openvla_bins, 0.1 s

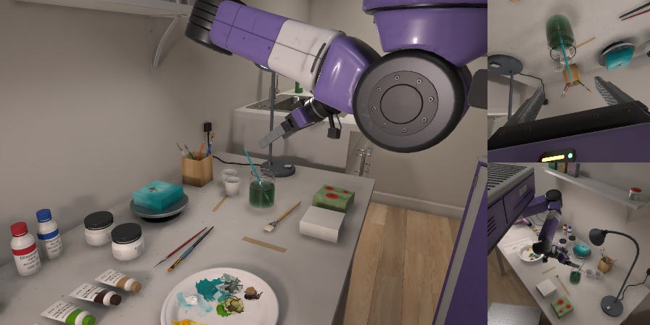R 90 -69 919, -61 42 67, -62 27 -74, 104. Camera 481, 1 -94 -35

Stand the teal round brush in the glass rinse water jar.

131 123 124 128 128 128 255
